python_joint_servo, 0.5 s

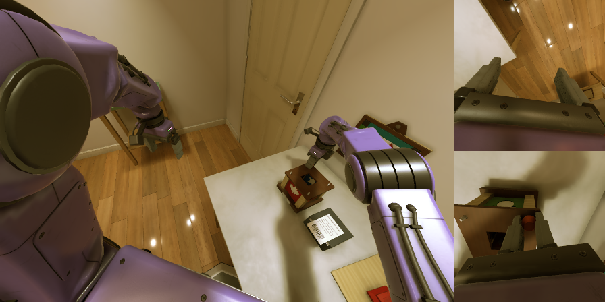R joints 111 -13 -20 52 48 -75 139, 655 -221 155, 0 0 -100, 81 -59 0, 24. L joints 170 -19 -24 121 44 -70 -16, 401 330 329, 0 0 -100, 0 100 0, 94. Torso joints 799. Base. Camera 126 23 714, 64 20 -74, 30 -95 0
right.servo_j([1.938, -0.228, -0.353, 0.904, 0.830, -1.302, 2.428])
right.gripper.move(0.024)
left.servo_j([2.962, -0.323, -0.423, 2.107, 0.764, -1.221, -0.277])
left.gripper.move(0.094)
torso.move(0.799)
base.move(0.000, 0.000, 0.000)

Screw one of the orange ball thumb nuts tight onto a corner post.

right.servo_j([1.952, -0.186, -0.263, 0.903, 0.713, -1.284, 1.806])
right.gripper.move(0.036)
